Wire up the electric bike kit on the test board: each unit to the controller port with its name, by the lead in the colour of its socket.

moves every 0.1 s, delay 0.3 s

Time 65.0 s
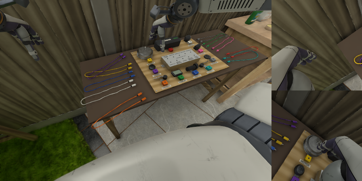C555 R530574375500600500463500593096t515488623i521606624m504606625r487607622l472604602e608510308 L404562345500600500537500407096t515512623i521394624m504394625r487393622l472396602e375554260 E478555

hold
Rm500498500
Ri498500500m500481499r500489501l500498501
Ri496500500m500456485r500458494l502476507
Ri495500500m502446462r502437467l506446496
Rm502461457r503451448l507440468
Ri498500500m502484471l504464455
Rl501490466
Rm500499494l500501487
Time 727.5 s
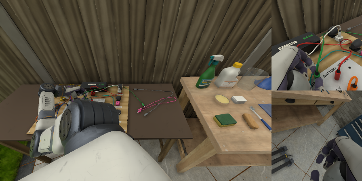C544 R636589173500600500585500552006t518532606i518562608m507544574r490540566l478539559e563573106 L412640378555582487464509407001t520465608i518443609m506455562r490457556l478459551e413609292 E558543

hold
hold
hold
L498502501498502498500
L496504503497503496500
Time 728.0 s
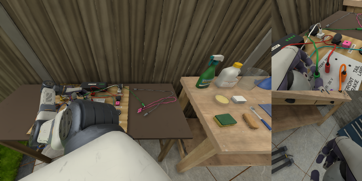C544 R636589173500600500585500552006t518532606i518562608m507544574r490540566l478539559e563573105 L413642374550582473442509419001t520465608i518443609m506455562r490457556l478459551e412605299 E558543

L497506504497503496500
L498508502498502497500
L499508500
L499507500
L500506500
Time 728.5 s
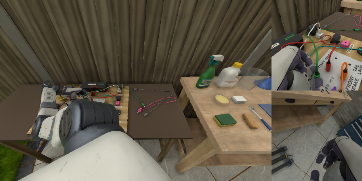C544 R636589173500600500585500552006t518532606i518562608m507544574r490540566l478539559e563573105 L412643375552579469440509420001t520465608i518443609m506455562r490457556l478459551e412603304 E558543

L500506500
hold
hold
hold
L499505499t501472479i506526479
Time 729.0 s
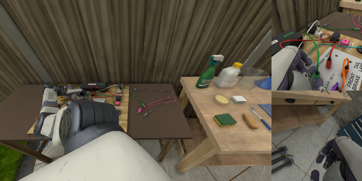C544 R636589173500600500585500552006t518532606i518562608m507544574r490540566l478539559e563573106 L411646375553578468439509421001t520465608i518443609m506455562r490457556l478459551e412603307 E558543

L499506499500499500500t502470477i507528477
L499507499500497499500t502470476
L500508498500496499500
L499508498500494499500
L498508498500492500500
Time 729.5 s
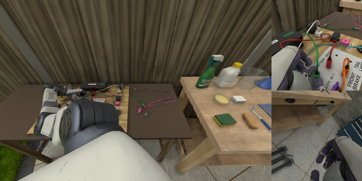C544 R636589173500600500585500552006t518532606i518562608m507544574r490540566l478539559e563573106 L411646375553579469439509421001t521465607i518443609m506455562r490457556l478459551e412603307 E558543

L498507497499489500500
L498507497499489500500t498474479
hold
L498507497499496500500
hold
